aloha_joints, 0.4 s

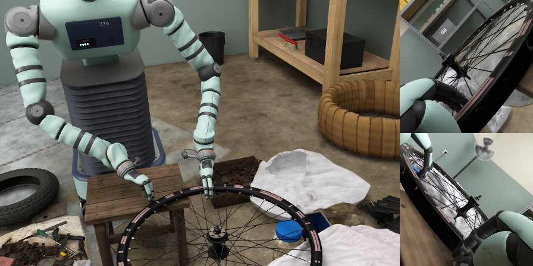R joints 59 11 -75 58 -39 -41 114, 545 88 314, 36 22 -91, 78 47 42, 0, tips 12 35 104, 18 42 105, 4 41 105. L joints 27 39 -31 77 132 18 -97, 548 286 295, 30 -4 -95, -94 13 -30, 56, tips 13 -5 105, 18 -74 106, 4 -74 105. Torso joints 7. Camera 1664 35 1116, -87 19 -45, 24 97 -6
[0.467, 0.679, -0.539, 1.349, 2.302, 0.316, -1.691, 0.70, 0.013, -0.005, 0.105, 0.018, -0.074, 0.106, 0.004, -0.074, 0.105, 1.034, 0.199, -1.307, 1.017, -0.683, -0.714, 1.985, 0.00, 0.012, 0.035, 0.104, 0.018, 0.042, 0.105, 0.004, 0.041, 0.105, 0.007]

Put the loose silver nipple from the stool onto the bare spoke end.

[0.486, 0.563, -0.439, 1.206, 2.189, 0.199, -1.639, 0.57, 0.013, -0.016, 0.104, 0.018, -0.066, 0.105, 0.004, -0.068, 0.105, 1.056, 0.171, -1.318, 0.951, -0.707, -0.692, 2.024, 0.00, 0.013, 0.038, 0.102, 0.018, 0.040, 0.104, 0.004, 0.040, 0.105, 0.007]
